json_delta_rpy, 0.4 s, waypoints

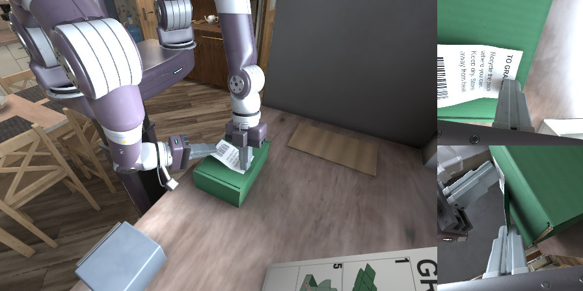R 349 -52 103, 60 77 -21, -28 -4 -96, 0. L 456 -45 91, 15 -16 -98, 99 2 15, 0. Base. Camera 594 -407 497, -40 64 -66, 86 52 -2

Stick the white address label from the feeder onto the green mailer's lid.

{"right": {"position": {"x": -10.8, "y": -11.7, "z": 3.9}, "rotation": {"roll": 0.0, "pitch": -0.1, "yaw": -0.2}, "grip": 0.10}, "left": {"position": {"x": 0.1, "y": -0.1, "z": -3.5}, "rotation": {"roll": -0.1, "pitch": 0.0, "yaw": 0.0}}}
